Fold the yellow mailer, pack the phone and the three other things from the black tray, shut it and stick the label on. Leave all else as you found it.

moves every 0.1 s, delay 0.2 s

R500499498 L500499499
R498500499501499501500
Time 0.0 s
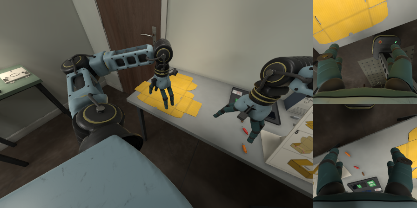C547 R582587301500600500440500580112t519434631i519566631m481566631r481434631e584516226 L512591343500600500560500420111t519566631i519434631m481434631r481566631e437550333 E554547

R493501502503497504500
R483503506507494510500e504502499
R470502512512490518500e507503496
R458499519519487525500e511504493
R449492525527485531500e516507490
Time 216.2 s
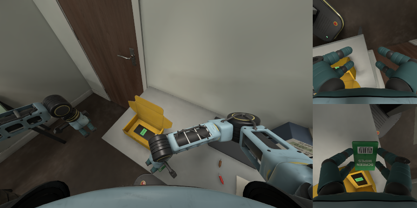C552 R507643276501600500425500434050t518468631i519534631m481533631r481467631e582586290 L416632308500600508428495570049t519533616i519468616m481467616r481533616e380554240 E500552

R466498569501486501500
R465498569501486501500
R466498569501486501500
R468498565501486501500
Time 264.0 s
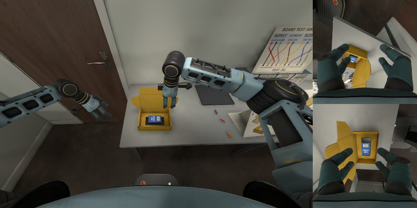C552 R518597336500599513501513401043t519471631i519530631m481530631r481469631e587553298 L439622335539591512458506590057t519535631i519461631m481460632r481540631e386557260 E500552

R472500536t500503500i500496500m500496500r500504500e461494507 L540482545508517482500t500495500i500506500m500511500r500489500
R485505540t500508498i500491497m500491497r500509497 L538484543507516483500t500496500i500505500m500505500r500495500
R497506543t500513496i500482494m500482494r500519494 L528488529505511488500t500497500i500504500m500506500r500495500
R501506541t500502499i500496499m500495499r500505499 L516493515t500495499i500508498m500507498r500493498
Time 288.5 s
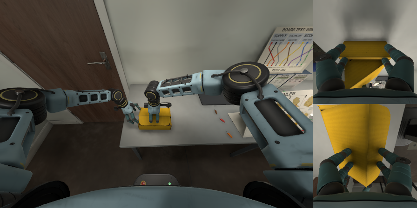C552 R504638331500600504500504400058t518463631i519537631m481537631r481463631e566548302 L472652341538593500501500600086t518551631i519449631m481448631r481552631e412561290 E500552

R500501500
hold
Lm500501500
R501501500501500500500t500506500r500506500 Lm500502501
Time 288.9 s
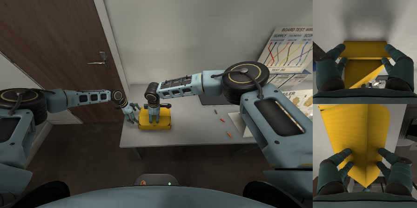C552 R503638331500600504500504400058t518463631i519537631m481537631r481463631e566548302 L472652341538592500501499600086t518551631i519449631m481448631r481551631e412561290 E500552

R501502501506500500500t500512500r500512500
R500503502513500500500t500502500i500498500m500498500r500501500
R500504502518500500500t500502499i500488499m500488499r500506499e494486499
R500505502521500500500
R501506503521500500500t500505499i500487499m500487499r500508499e494492499
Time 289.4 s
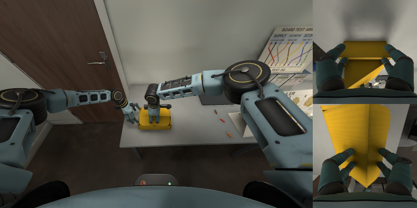C552 R503639331501599516500516401053t518468631i519537631m481537631r481468631e565546301 L472652341538592500501500600086t518551631i519449631m481448631r481551631e412561290 E500552

R501506503520500500500e496501500 Lm500502501r500501501
R500505503515500500500
Lm500502501
Lr500501500
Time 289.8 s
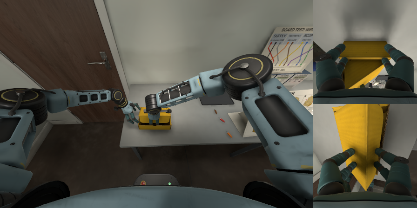C552 R504640332500593536500536407040t518472630i519528630m481528630r481473630e564544301 L472652342538592500501500600086t518551631i519449631m481448631r481552631e412561290 E500552

hold
hold
R500500500 L500500500500500500500m500503500
hold
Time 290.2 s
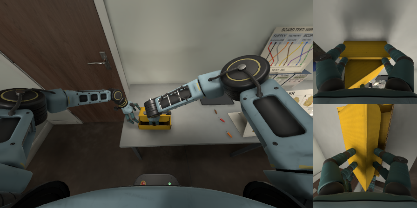C552 R503640333500592540500540408038t518473630i519527630m481527630r481474630e563544301 L472652342538592500501500600086t518551631i519449631m481448631r481551631e412561290 E500552

hold
hold
R501500500 Lm500501500
R501501500501500500500
